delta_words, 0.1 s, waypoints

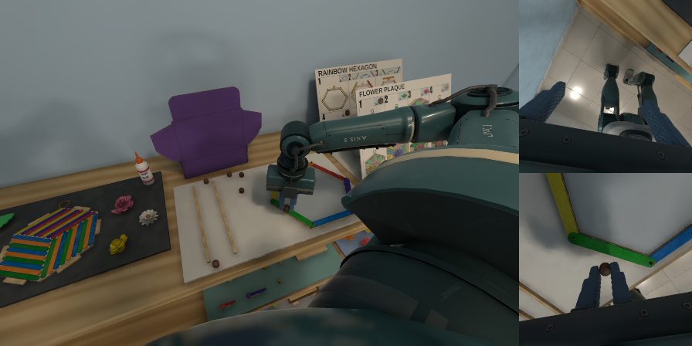R 74 459 377, 0 100 0, 99 0 -14, 16. L -327 192 -44, 0 100 0, 75 0 66, 110. Base. Head -41 42. Camera 524, 0 67 74, 100 0 0

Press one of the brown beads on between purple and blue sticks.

R right 77 away 10 cw 2 close 16 L right 0 B500500500 E502500
